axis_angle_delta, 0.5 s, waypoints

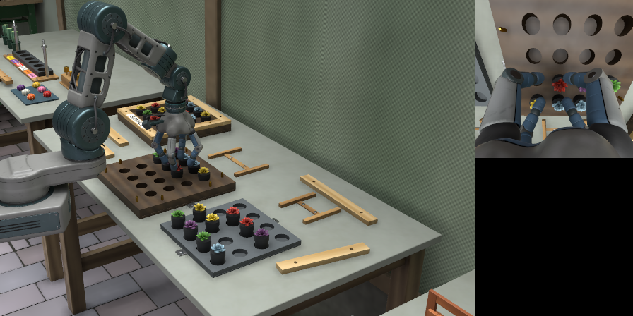R 506 136 88, 1 0 -100, 50 87 0, 56, tips 0 -37 158, 37 0 158, 0 37 157, -37 0 158. Base. Camera 87 -1547 894, 31 85 -42, 94 -34 1

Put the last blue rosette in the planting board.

position: -0.8 -19.8 1.3; rotation: -0.15 0.98 -0.15 0.3; gripper: 5.6; thumb: 0.0 -0.1 0.0; index: 0.0 0.0 0.0; middle: 0.0 0.0 0.0; ring: -0.1 0.0 0.0
base: 0.0 0.0 0.0
